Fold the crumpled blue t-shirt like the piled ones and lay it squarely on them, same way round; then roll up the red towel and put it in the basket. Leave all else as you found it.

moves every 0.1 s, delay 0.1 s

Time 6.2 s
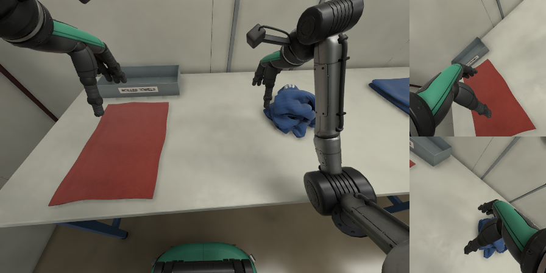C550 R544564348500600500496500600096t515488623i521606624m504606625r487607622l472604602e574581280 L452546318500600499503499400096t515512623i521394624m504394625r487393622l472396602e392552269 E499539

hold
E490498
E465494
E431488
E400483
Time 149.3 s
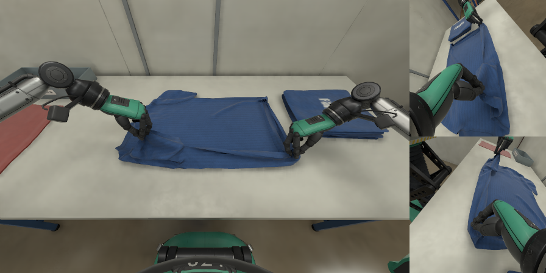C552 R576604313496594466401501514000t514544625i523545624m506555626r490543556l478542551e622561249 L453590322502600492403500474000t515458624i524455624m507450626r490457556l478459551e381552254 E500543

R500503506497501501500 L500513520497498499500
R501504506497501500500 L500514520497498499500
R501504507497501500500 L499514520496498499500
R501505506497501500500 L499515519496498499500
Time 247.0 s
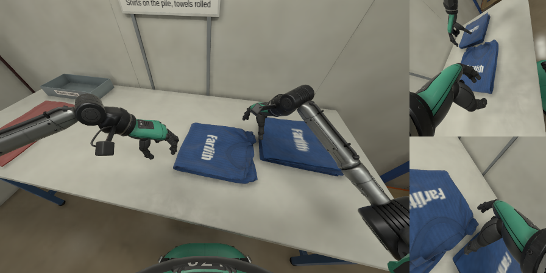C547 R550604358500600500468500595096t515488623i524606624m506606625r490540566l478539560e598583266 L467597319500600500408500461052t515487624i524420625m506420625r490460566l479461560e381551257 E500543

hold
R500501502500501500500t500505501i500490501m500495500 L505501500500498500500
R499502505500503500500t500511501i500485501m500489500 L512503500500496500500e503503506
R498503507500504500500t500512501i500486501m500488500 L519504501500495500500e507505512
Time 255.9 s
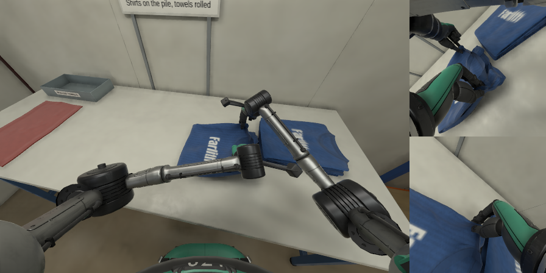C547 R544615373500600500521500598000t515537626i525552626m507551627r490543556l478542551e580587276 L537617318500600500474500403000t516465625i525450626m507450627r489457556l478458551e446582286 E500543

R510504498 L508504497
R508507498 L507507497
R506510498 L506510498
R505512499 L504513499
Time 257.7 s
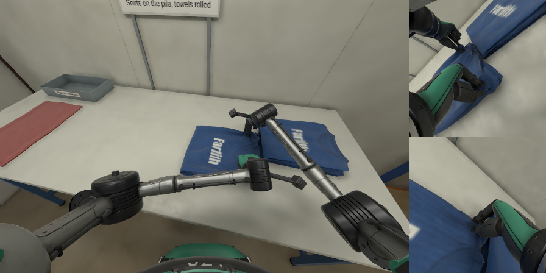C547 R552627371500600500521500598000t515537626i525552626m507551627r490543556l478542551e584589271 L544628316500600500474500403000t516465625i525450626m507450627r489457556l478458551e452586282 E500543

R500498501t505541479i495484492m497483489r500500501l500499501 Lt504462481i494516492m498516488r500501501l500501501
R500497501t501511494i499505499m499506497r501497503l500500503 L500497499t501490495i499495499m500493497r501502503
R500497501t500480499i501526500m499526500r500498506l500499505 L500497499t499519500i500474501m500475500r501503506l501503505
Rt500470499i503529499m499529499r500499508l501498505 L500497499t499528500i500473500m500473499r500501506l501501505
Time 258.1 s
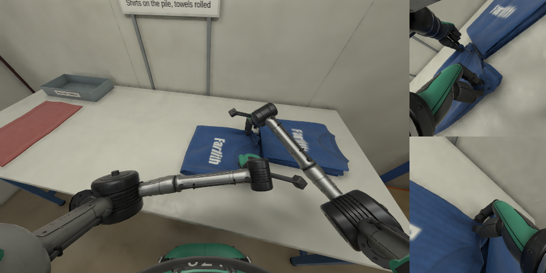C547 R552626372500600500521500598002t515539624i522557626m507556625r490541558l478541553e584589271 L544627316500600500474500403002t516463624i524445626m506445625r490458558l478459552e452586282 E500543

R500498501t500468499i501526498m499526499l501499503 L500497499t499530500i499477499m500474499r500501504l501501504
R500497500t500486499i500511499m500511499r500500504l500500502 L500497499t500513499i499487499m500487499r500500502
R500497500t500497500i500502500m500503500l500500502 L500497499m500495500r500500502l500500502
R501497500 L500497499t500499500i500497500r500500502
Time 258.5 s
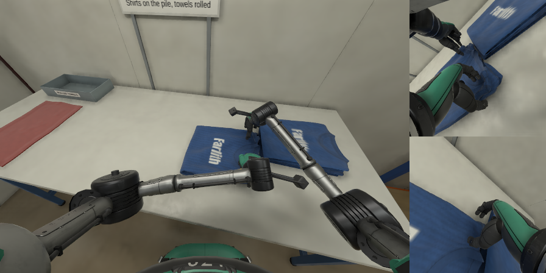C547 R552625372500600500521500598061t515509624i524585625m506584625r490540565l478540557e584589272 L544626316500600500474500403059t515491624i524418626m507416625r490460563l479461557e452585283 E500543

R500497500 L500497499r500500502l500500502
R500497500t500501500l501500501 L500497499r500500502
R500498501 L500497499
R500497501 L500497500
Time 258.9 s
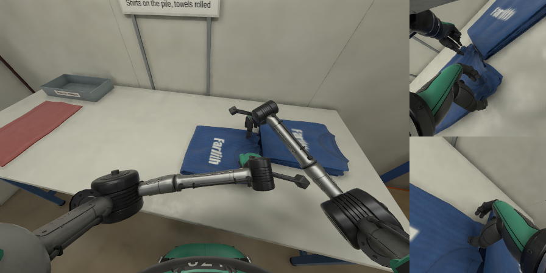C547 R552624372500600500520500598059t515510624i524584625m506584625r490540566l479540559e584589272 L544625315500600500474500403059t515490624i524416625m506416625r490460566l478461559e452585283 E500543

R500497500l500499501 L500497500
R500497500 L500497499
R500497500 L500497499
R500497500 Le500497503
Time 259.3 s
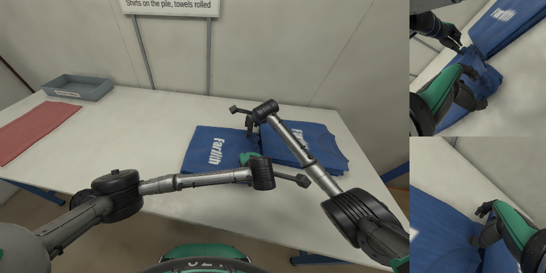C547 R552623372500600500521500598059t515510624i524584625m506584625r490540566l479539560e584588272 L544624315500600500474500403059t515490624i524416625m506416625r490460566l478461559e452585283 E500543

R500497500 L500497499
R500497500 L500497499
R500497500 L500497500
hold
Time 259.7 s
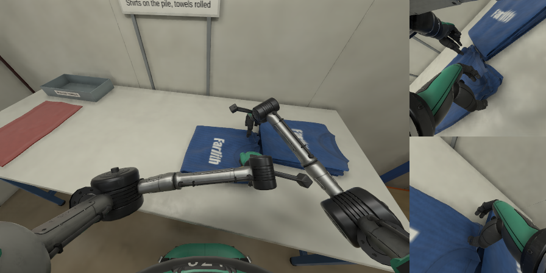C547 R552622372500600500520500598059t515510624i524584625m506584625r490540566l478539560e584588273 L544623315500600500474500403059t515490624i524416625m506416625r490460566l478461559e452584284 E500543

hold
hold
R500501500 L501500499501500500500
R501501500499501500500 L501501499
R501502500498501501500 L501502499502500499500
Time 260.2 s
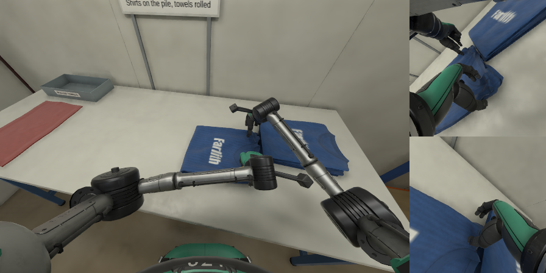C547 R552622373500600500521500598059t515510624i524584625m506584625r490540566l478539560e584588273 L544622315500600501474501403059t515490624i524416625m506416625r490460566l478461559e452584284 E500543

R501503500498500501500 L501503499503500499500
R502504500497500500500 L501504499503500499500
R502504500497500501500 L501504499503500499500
R502505500497500501500 L501504499503500499500
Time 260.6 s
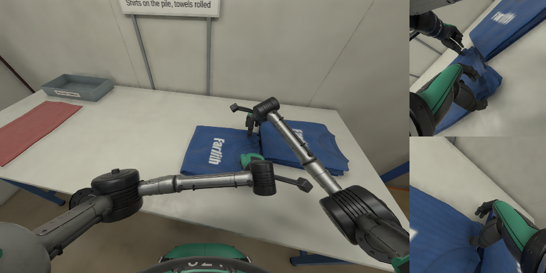C547 R553623373499600496521504598058t515510624i524584625m506584625r490540566l478539560e583588274 L545624315502600504474505404059t515490624i524416625m506416625r490460566l478461559e452585283 E500543

R501505500497500501500 L502504498503500499500
R501504500496500501500 L502504498504499499500
R502504500496500501500 L502504499504500500500
R502505501 L501505499503500500500
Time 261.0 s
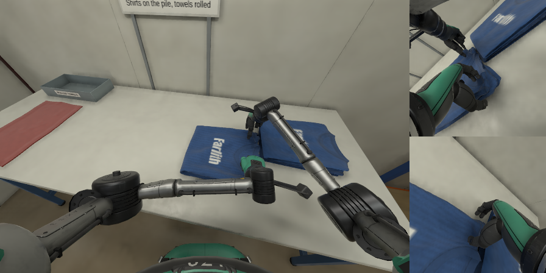C547 R553625372498600490521510597058t515510624i524584625m506584625r490540566l478539560e582587275 L546626314503599510475510404059t515490624i524416625m506416625r490460566l478461559e452586282 E500543

R501507500498500500500 L501506499502500499500
R501507500498500500500 L501507499502500499500
R501507500 L500507500
R500505500 L500506500
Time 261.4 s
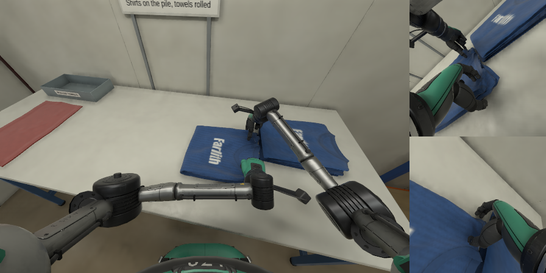C547 R554628372497599487521513597058t515510624i524584625m506584625r490540566l478539560e582587276 L546629314503599513475513404059t515490624i524416625m506416625r490460566l478461559e452587281 E500543

R500504499499500500500 L500504500
R500502500
Li500501500
R500500500
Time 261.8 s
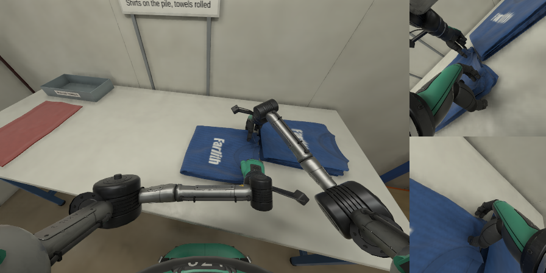C547 R554630372497599486521514597058t515510624i524584625m506584625r490540566l478539560e581587276 L546630314503599513475514404059t515490624i524416625m506416625r490460566l478461559e452587281 E500543

hold
L500500500501500500500
R500500500 L500501500
R500501499 L500502500
R500502499 L500502500
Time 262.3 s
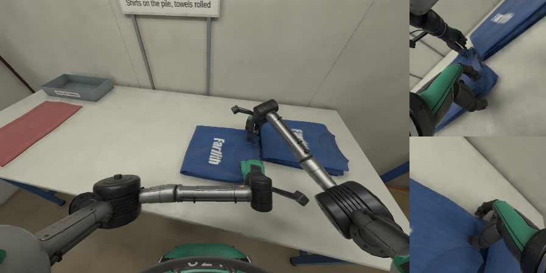C547 R554630372497599486521514597058t515510624i524584625m506584625r490540566l478539560e581587276 L546630314503599514475514404059t515490624i524416625m506416625r490460566l478461559e452587281 E500543

R500503500 L500502500
R500503500 L500503500
R500502499 L500503500
R500502499 L500502500
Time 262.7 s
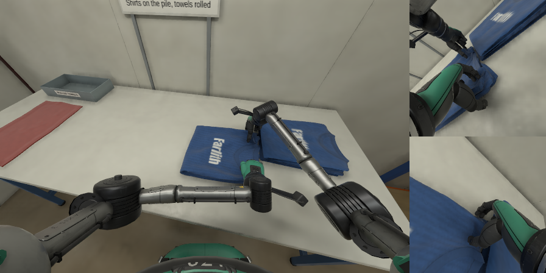C547 R554631372497599486521514597058t515510624i524584625m506584625r490540566l478539560e581587276 L546631314503599514475514404059t515490624i524416625m506416625r490460566l478461559e452587280 E500543

R500502500 L500502500
R500502500 L500503500
R500502499
R500503499
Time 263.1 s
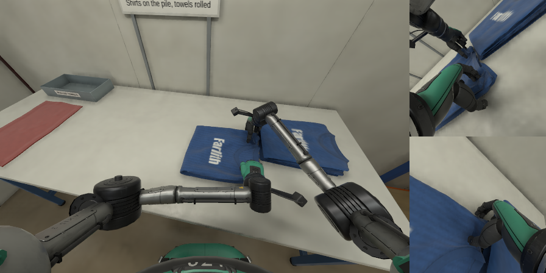C547 R554632372497599486521514597058t515510624i524584625m506584625r490540566l478539560e581587275 L546632315504599514475515404059t515490624i524417625m506416625r490460566l478461559e452588280 E500543

R500503500 L500502501
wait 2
R500503500
Lt501499501
hold
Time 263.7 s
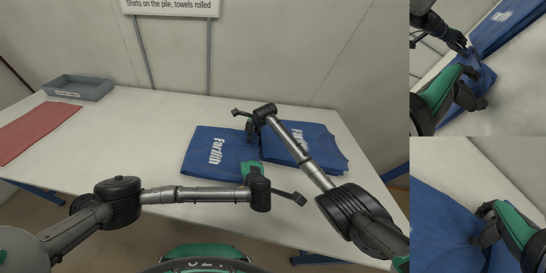C547 R554633372497599487521513597058t515510624i524583625m506583625r490540566l478539560e581588275 L547632315504599514475514404059t515490624i524417625m506416625r490460566l478461559e452588281 E500543

Ri500501500
Rt500503500i500497500m500497500 Lt501497500i500503500m500503500
R500503498t500505500i500495500m500495500 L500503501t500496500i500505500m500505500
R499503497t500505500 L500503502i500505500m500505500
R500504497t500505500i500495500m500495500 Lt500496500i500505500m500505500
R500504497t500504500i500495500m500495500 L500503502i500505500m500505500
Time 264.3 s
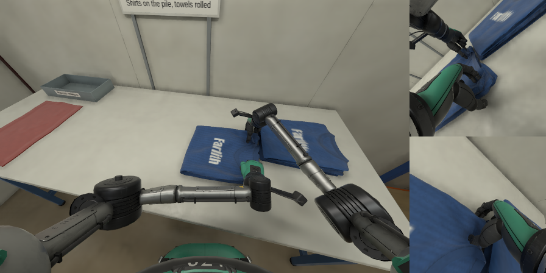C547 R554633372497599487521513597050t515514624i524580625m506579625r490540566l478539560e581588275 L547632315504599514475514404053t515489625i524420625m506421625r490460566l478461559e453588281 E500543

R500504497t500504500m500495500 L500503503t500496500i500505500m500505500
R500504497t500504500i500495500m500495500 Lt501496500i500505500m500505500
R500504497t500504500i500495500m500495500 L500503503t501495500i500505500m500505500
R500504497t500504500m500495500 Lt500495500i500506500m500505500
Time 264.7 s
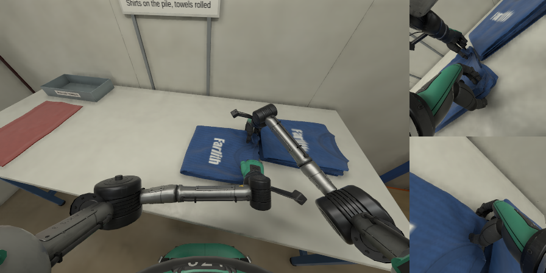C547 R553633371497599488521513597042t515517625i524576625m506572625r490540566l478539560e581588274 L547632316504599514475514404046t515487625i524425626m506426626r490460566l478461559e453588281 E500543

R500504497t500505500i500495500m500495500 L500503502t500495500i500506500m500506500
R500504496t500505500i500495500m500495500 L499503502t500495500i500506500m500506500
R500504496t500505500m500495500 L499503502t500494500i500507500m500506500
R500504497t500506500i500496500m500495500 L500503502t500494500i500507500m500506500
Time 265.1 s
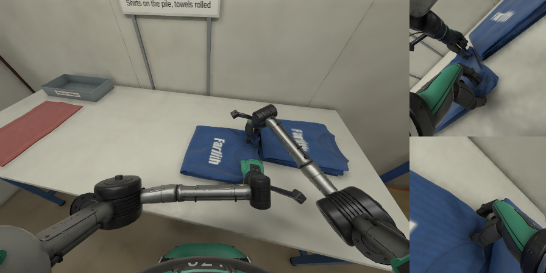C547 R553633370497599487521513597032t515521625i524570625m506566625r490540566l478539560e582589274 L547632316504599514475515404036t515482625i524430626m507431626r490460566l478461559e453587281 E500543

R500504497t500506500i500496500m500495500 L500503502t500494499i499508499m500507499
R500504497t500506500i500496500m500495500 L500503502t500494500i499509499m500507499
R500504497t500507499i500496500m500495499 Lt500495500m500507499
R500504497t500507499i500496500m500494499 L500504501t500495500i500507499m500506499
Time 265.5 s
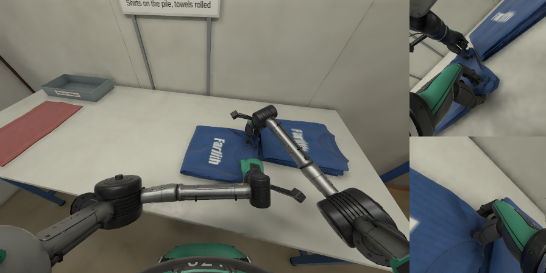C547 R553633369497599487521513597024t515525625i524566625m506561626r490540566l478539560e582589273 L547632317504599515475515404024t515476625i524437626m507437626r490460566l478461559e453587281 E500543

R500504497t500507499i500496500 L500504501t500494499i500502499m500506499
R500504497t500502500i500496500m500495500 L500504501t500494499m499501499
Ri500495500m500495500 L500504501t500495500
R500504498i500495500m500494500 L500503501t500496500
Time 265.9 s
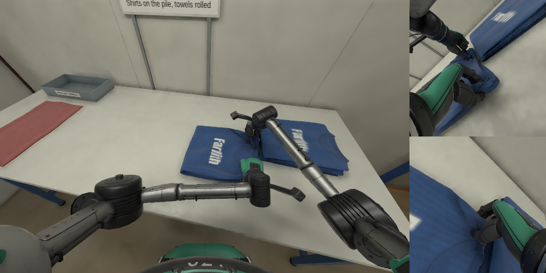C547 R553633368497599487521514597017t515527625i524562625m506557626r490540566l478539560e582589272 L547632318504599515475515404017t515471624i524438625m506439625r490460566l478461559e453587281 E500543

Ri500495500m500494499 Lt500496500
R500503498i500494500m500493499 Lt500495500i499500500m500499500
Ri500494500m500493499 Lt500495500
R500504499i499493499 Lt500494499
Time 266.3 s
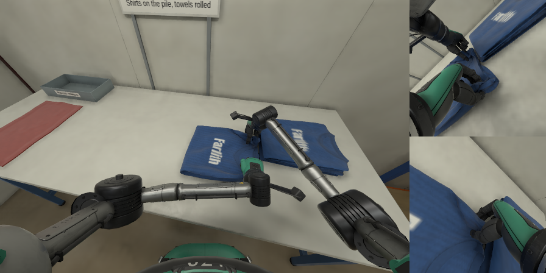C547 R553633368497599487521514597013t515526625i524556626m506552626r490540566l478539560e583590272 L547632318504599514475515404014t515468625i524438625m506438625r490460566l478461559e453587281 E500543

Ri499493499 Lt500493499
R500504499i499493499 Lm500499500
Rt500506499i500496499
Rt502523494i497491496m499489494r500500499l500500498 Lt500494499
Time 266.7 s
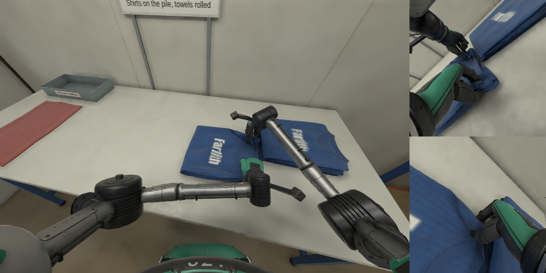C547 R553633368497599487521513597010t515525625i524550626m507550627r490540566l478539560e583590272 L547632318504599514475515404012t515464625i523438625m506437625r490460566l478461559e453587281 E500543

Rt504539485i495485493m497482489r500500497l501500497 Lm500499500
Rt506549475i494481489m495479485 Lt501492497i500503499m500502499
Rm495480486r500500497l501501497 Lt503476490i499512496m500511496r500500498l501500498
Rt507547476i494481489r500500497 Lt505463480i497520493m499518492r500500497
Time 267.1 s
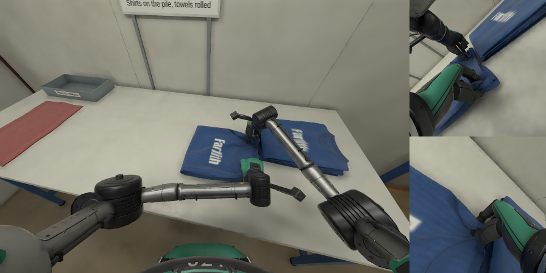C547 R553633368497599487521514597004t514529624i523548625m507547625r490540563l479539557e583590272 L547633318504599514475515404010t515462624i524437625m506436625r490460566l478461559e453587281 E500543

Rl501501498 Lt506461476i496522491m499520490l501499497
Rt506546476i493479489m496479485r500500497l500500498 Lt506463477m499518491r500500497
Rl500500498 Li498521491r500500497l500500498
Rt506547476r500501497l500500498 Lr500500497l500500498
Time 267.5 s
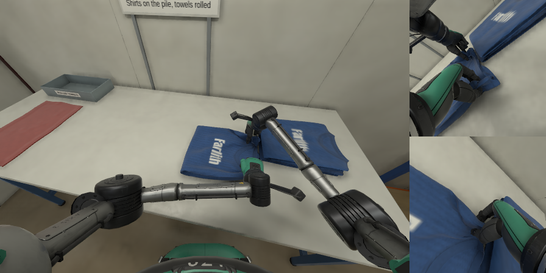C547 R553633368497599487521514597004t515529624i524549625m507548626r490540560l479540554e583590272 L547632318504599515475515404003t514457623i521439625m506439624r490460562l479460556e453587281 E500543

Rl500501498 Lm500518491r500500497l500500498
Rr500501498 Lt506463477i496521491l500499498
Ri492478488r500501499l500501499 Lr500499497l500499498
Rr500501499l500501499 Ll500499498
